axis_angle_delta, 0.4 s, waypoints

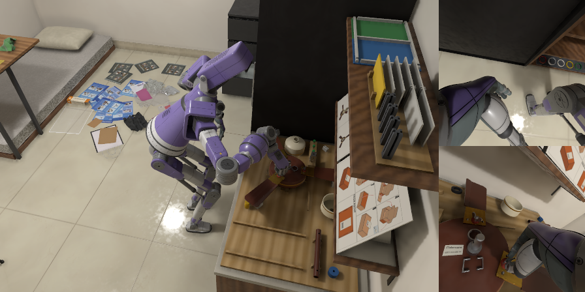R 451 -338 887, 0 0 -100, 63 -78 0, 1, tips 14 35 123, 16 58 125, 7 44 69, -10 41 62. L 123 313 519, -59 -53 -61, -65 -12 75, 96, tips 15 12 123, 21 -106 124, 4 -106 125, -13 -107 122. Base. Camera 157 -1440 2181, 0 71 -71, 100 -1 -1

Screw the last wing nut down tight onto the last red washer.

right position: -0.1 0.0 1.3; rotation: 0.01 0.01 1.00 48.4; gripper: 0.5; thumb: 0.1 -0.3 0.1; index: -0.1 0.4 0.0; middle: 0.0 -0.1 0.5; ring: 0.0 -0.1 0.4
left position: 0.0 0.0 0.0
base: 0.0 0.0 0.0
